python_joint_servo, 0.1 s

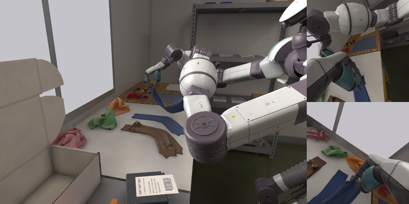R joints 88 46 -42 107 46 -88 41, 807 -251 978, 3 1 -100, 100 0 3, 0, tips 22 53 151, 31 68 155, 6 66 152. L joints 97 24 -61 122 60 -83 29, 578 -136 978, 1 -2 -100, -53 85 -2, 0, tips 22 -57 149, 29 -69 153, 6 -67 153. Torso joints 375. Base. Camera 538 893 1273, 21 -93 -31, -97 -23 1
right.servo_j([1.530, 0.810, -0.726, 1.872, 0.801, -1.537, 0.716])
right.gripper.move(0.000)
right.move_thumb(0.022, 0.053, 0.151)
right.move_index(0.031, 0.068, 0.155)
right.move_middle(0.006, 0.066, 0.152)
left.servo_j([1.693, 0.417, -1.071, 2.134, 1.053, -1.449, 0.500])
left.gripper.move(0.000)
left.move_thumb(0.022, -0.057, 0.149)
left.move_index(0.029, -0.069, 0.153)
left.move_middle(0.006, -0.067, 0.153)
torso.move(0.375)
base.move(0.000, 0.000, 0.000)

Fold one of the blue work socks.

right.servo_j([1.510, 0.830, -0.718, 1.873, 0.803, -1.516, 0.706])
right.move_thumb(0.025, 0.073, 0.143)
right.move_index(0.029, 0.050, 0.148)
right.move_middle(0.006, 0.063, 0.150)
left.servo_j([1.684, 0.399, -1.085, 2.128, 1.027, -1.442, 0.508])
left.move_thumb(0.025, -0.071, 0.143)
left.move_index(0.029, -0.056, 0.148)
left.move_middle(0.007, -0.063, 0.150)
